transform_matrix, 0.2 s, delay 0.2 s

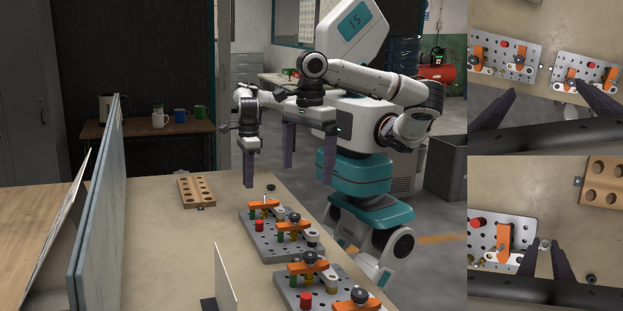R 474 -6 962, 0 0 -100, -21 -98 0, 25. L 499 360 1126, 0 0 -100, 17 -99 0, 128. Base. Camera 1070 1177 1476, -40 -87 -30, -91 42 0
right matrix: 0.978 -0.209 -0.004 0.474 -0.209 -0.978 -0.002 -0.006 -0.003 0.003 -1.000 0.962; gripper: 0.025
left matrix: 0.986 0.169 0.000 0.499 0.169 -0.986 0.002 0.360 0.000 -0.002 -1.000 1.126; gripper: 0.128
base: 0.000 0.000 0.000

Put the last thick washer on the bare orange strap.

right matrix: 0.978 -0.208 0.003 0.467 -0.208 -0.978 0.002 0.084 0.002 -0.003 -1.000 0.986; gripper: 0.000
left matrix: 0.986 0.169 0.000 0.499 0.169 -0.986 0.000 0.360 0.000 0.000 -1.000 1.126
